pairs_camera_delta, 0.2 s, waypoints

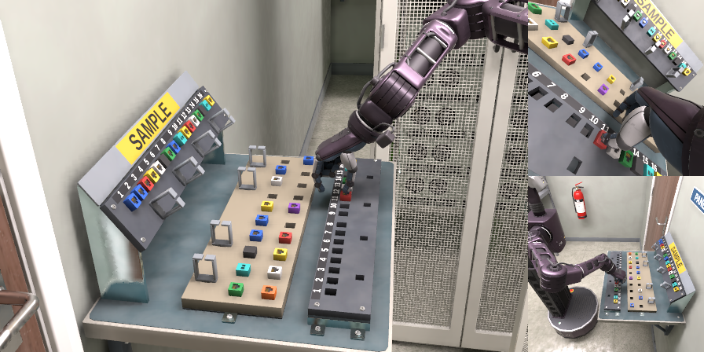R 128 21 1111, 4 88 47, -98 -5 19, 19, tips 12 17 104, 13 61 105, 5 36 62, -8 33 54, -18 33 50. Base. Camera 597, -5 -88 -47

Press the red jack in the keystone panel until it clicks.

position x=+2 y=+12 z=+8 rotation rx=+0.5 ry=+0.0 rz=+0.0 grip=-2 thumb thumb_x=+1 thumb_y=+2 thumb_z=+0 index index_x=+0 index_y=+0 index_z=+0 middle middle_x=+0 middle_y=+0 middle_z=-1 ring ring_x=+0 ring_y=+0 ring_z=+1 little little_x=+0 little_y=+0 little_z=+0 | base forward=+0 left=+0 turn_left=+0.0
